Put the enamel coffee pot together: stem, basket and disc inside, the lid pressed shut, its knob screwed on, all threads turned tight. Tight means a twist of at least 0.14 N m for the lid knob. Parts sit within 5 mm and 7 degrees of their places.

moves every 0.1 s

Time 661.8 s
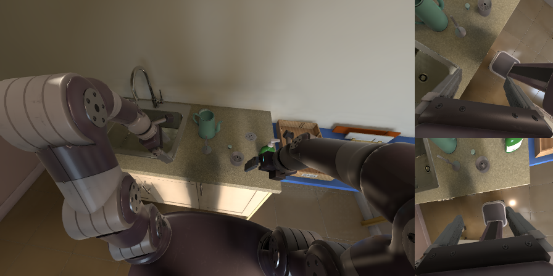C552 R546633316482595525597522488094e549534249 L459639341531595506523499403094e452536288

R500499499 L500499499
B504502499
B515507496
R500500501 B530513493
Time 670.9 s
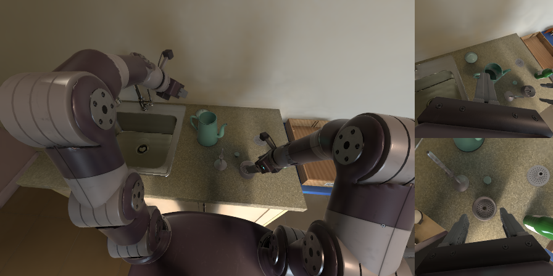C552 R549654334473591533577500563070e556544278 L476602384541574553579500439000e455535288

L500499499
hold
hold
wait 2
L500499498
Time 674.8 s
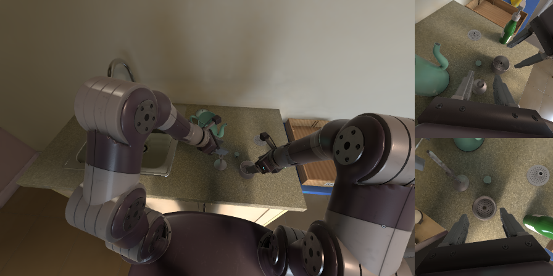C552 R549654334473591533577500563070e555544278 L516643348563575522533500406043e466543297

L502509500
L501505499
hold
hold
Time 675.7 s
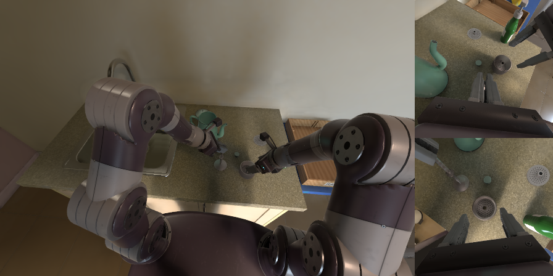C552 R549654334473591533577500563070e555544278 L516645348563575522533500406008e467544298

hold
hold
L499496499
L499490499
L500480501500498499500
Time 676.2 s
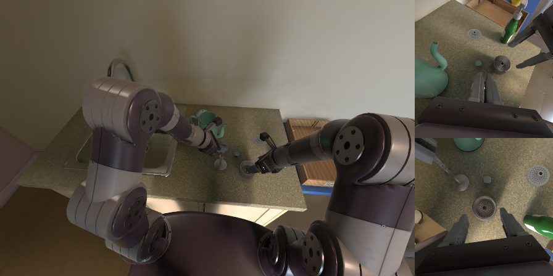C552 R549654334473591533577500563070e555544278 L516644348563575522533500406008e467544297

L500470505500495499500
L500464510500490500500
L500461515500486500500
L500460518500484500500
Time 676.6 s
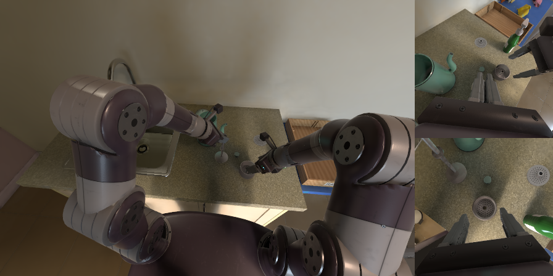C552 R549654334473591533577500563070e556544278 L517630353560574530546500411008e464538289

L500460519500483500500
L500460519500482500500
L500460519499482500500
L500462518500483499500
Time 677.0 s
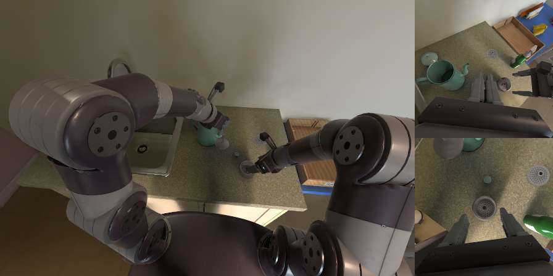C552 R549654334473591533577500563070e555544278 L517614361550575544566500425008e463534282

L499466516500484499500
L499474511500488500500
L498483507500492500500
L499490504500495500500
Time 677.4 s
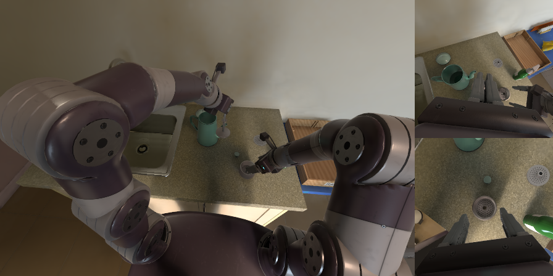C552 R549654334473591533577500563070e555544278 L516602367542574552578500438008e462533279

hold
hold
hold
hold
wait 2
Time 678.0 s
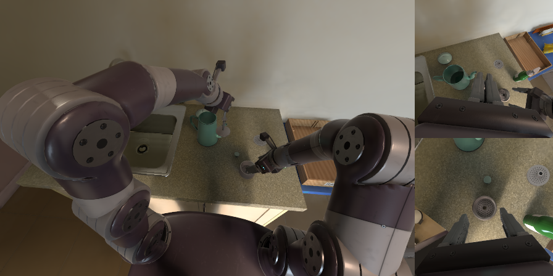C552 R549654334473591533577500563070e555544278 L516602367541575553579500439008e463533279

L496499505
L491499512
L484500523
L478500533
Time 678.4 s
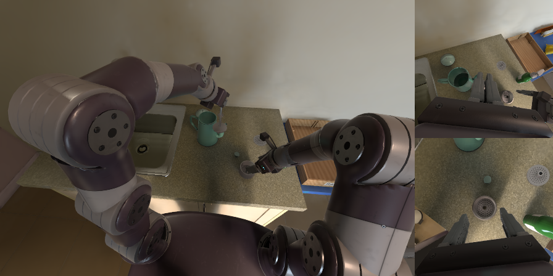C552 R549654334473591533577500563070e555544278 L512602374541575552579499439008e463534283

L474500540501500501500
L473500541
L476502535
L482505526
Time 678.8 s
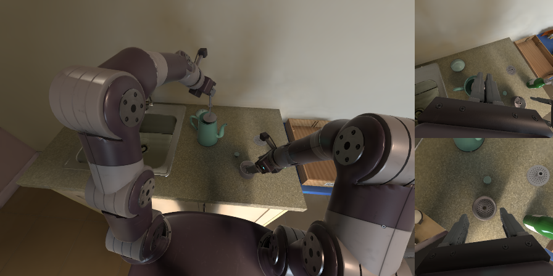C552 R549654334473591533577500563070e556544278 L502603390540575552579500439008e463537294

L490516514
L495529504
L498541500
L499546499
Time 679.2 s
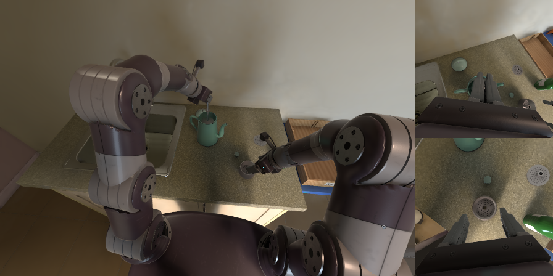C552 R549654334473591533577500563070e555544278 L500616393540575553579500439008e463540301

L499549499
L499548499
L499542499
L499533498
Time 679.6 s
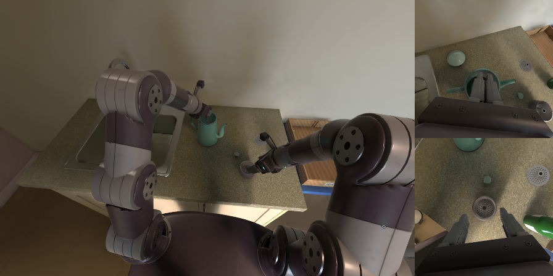C552 R549654334473591533577500563070e555544278 L499636393540575553579500439008e465546309

L499523498
L499517499501499500500e503507509
L500512499
L500510499
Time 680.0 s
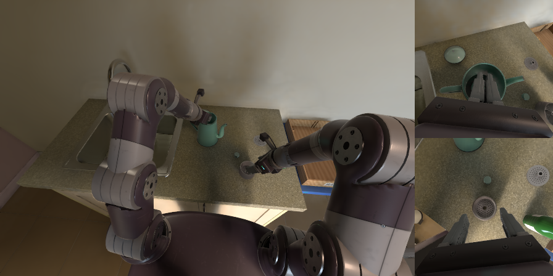C552 R549655334473591533577500563070e556544278 L499644392540575553580501440008e466550313

L500506499
L499501499500500501510
L499500500500500501508
L500499499
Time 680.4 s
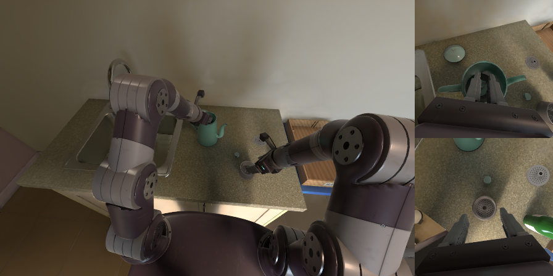C552 R549655334473591533577500563070e556544278 L499645393539575553580501440016e466551314

hold
hold
hold
R497505502500500500460 L500494499
R495512505500500500460 L499487499
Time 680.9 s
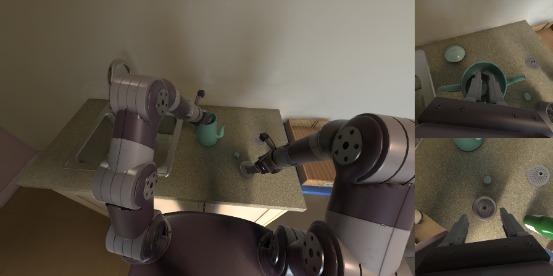C552 R549656334473591533577500563065e556545279 L499644392539575553580501440016e466551314

R492520508500500500463 L498478498
R490525510 L495473495501500499500
R492524509 L486474489502500498500
R494518506 L477478482502499498500
